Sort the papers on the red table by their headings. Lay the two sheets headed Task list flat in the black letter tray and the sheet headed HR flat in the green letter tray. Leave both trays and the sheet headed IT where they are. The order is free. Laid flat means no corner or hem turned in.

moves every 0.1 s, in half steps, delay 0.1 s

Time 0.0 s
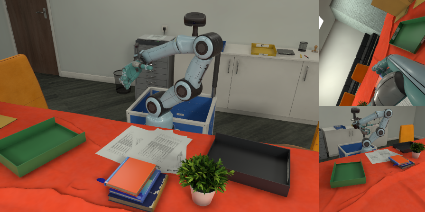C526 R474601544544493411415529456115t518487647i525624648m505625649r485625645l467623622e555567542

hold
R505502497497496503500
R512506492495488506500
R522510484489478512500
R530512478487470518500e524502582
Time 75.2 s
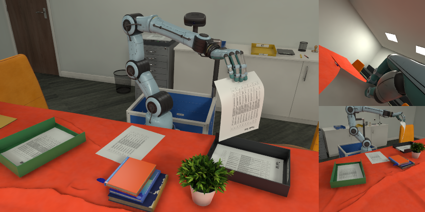C526 R585588495535575443540434437000t518545649i525563650m504559650r485557645l468559630e466555617

R579502401504450501500
R579502401506450502500
R581496401505450504500
R581496401506450505500e606478361
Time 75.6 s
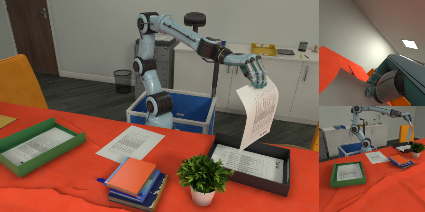C526 R599588480547577457558436449000t518545649i525563650m504559650r485557645l468559630e487552607

R579508404506454508500
R574528410508458509500
R558554431505466507500
R535576457505478504500
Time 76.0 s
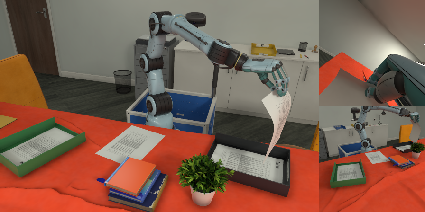C526 R613592464552582475574442465000t518545649i525563650m504559650r485557645l468559630e506549579

R516588479
R507592492
R492590503498500499500
R475582513497500497500
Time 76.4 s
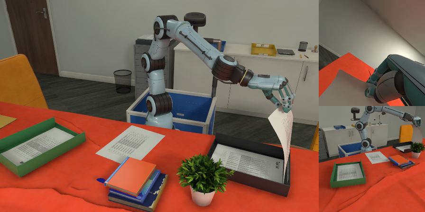C526 R615607462553582478575443468000t518545649i525563650m504559650r485557645l468559630e509553573

R452566524498500496500
R434552535498500496500
R423544542498500493500
R421544545498500493500
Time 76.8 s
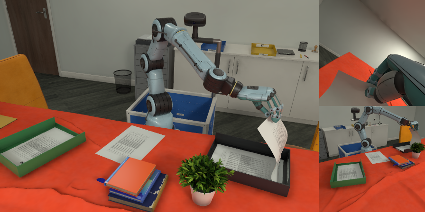C526 R607615466555580477574441468000t518545649i525563650m504559650r485557645l468559630e507555577

R422548543498500493500
R425552543497500495500
R426558542497500495500
R429562541497500495500
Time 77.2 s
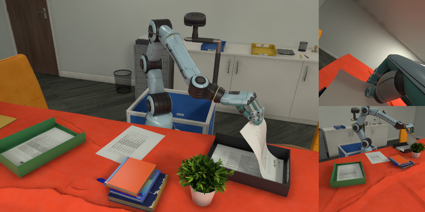C526 R593624473558577475571436470000t518545649i525563650m504559650r485557645l468559630e501559588

R433568540498498493500
R437572538
R443576535500500494500e499516513
R447580533497500495500
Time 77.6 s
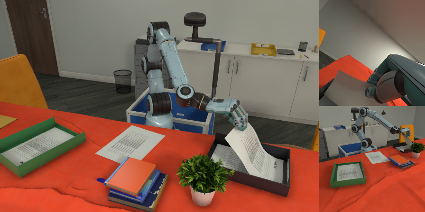C526 R583636480561575474569433471000t518545649i525562650m504559650r485557645l468559630e500563592

R452584530498500493500
R458582530497500495500
R463582526500500494500
R469580523497500495500t500508498
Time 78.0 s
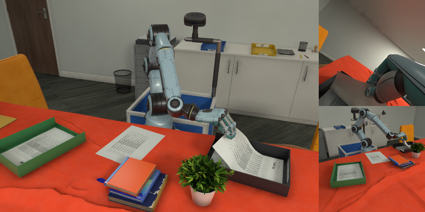C526 R575649485564572472566430472000t518546649i525562650m504559650r485557645l468559630e500566592

R474574517498500496500
R480562514498500496500
R486542509
R493524508
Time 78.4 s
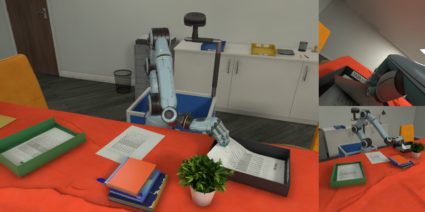C526 R572659487566569471564428473000t518546649i525563650m504559650r485557645l468559630e501570589

hold
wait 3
Rm500498499l500501500
Rt500505498i500498499m500501499r500504500l499504500
Rt499500499i500503499m500506499r500508500l500504499
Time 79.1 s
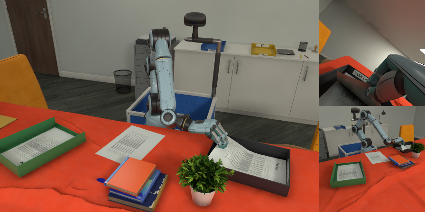C526 R571661488566570472564428473000t518546649i525563650m504559650r485558645l468561630e501570588

Rt499498499i500505499m500508499r500509500l500508500
Rm501508500r500507500
Rt500498500m500504500l500506500
Rt500498500i500502500m500502500r500502500l500504500
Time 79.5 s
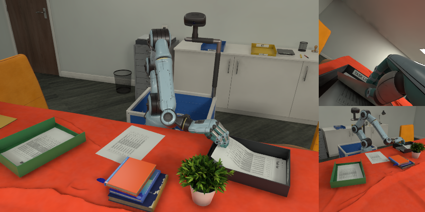C526 R571661488566570472564428473006t518544648i525567649m505568649r485568645l468569630e501570588

R497498500t500496500i500503500m500503500r500504500l500505500
Rt500498500i500502500m500502500r500503500l500503500
R496496502t500495500i500505500m500504500r500505500l500505500
R495494503t500498500i500502500m500502500r500502500l500502500
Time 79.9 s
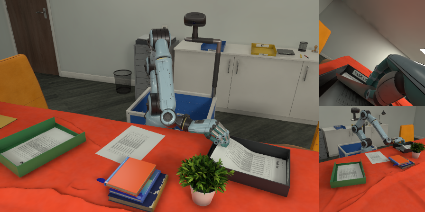C526 R571661488566570472564428473011t518541648i525570649m505570649r485571645l468573630e501570588

R488492505t500495500i500505500m500505500r500504500l500505500
R479490508t500498500i500502500m500502500r500502500l500502500
R470488513t500495500i500505500m500504500r500505500l500504500
R461484517t500498500i500502500m500502500r500502500l500502500
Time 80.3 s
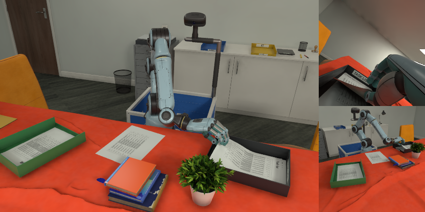C526 R568659489566569471564428473021t517536648i525575649m505575649r485576645l467578630e501569591

R456480520t500495500i500504500m500505500r500505500l500505500
R454468519t501498500i500502500m500502500r500502500l500502500
R457448518t501495500i500505500m500505500r500504500l500504500
R461432517t500498500i500502500m500502500r500501500l500502500
